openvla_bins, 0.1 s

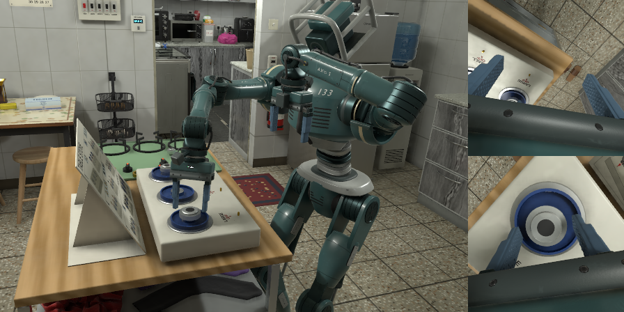R -118 133 1108, -8 99 9, -98 -9 16, 70. L 152 -66 1152, -4 93 35, 62 30 -73, 110. Base. Camera 632, 4 -94 -35

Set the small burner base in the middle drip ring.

126 116 140 130 128 128 161 128 128 128 128 128 128 255 128 128 128
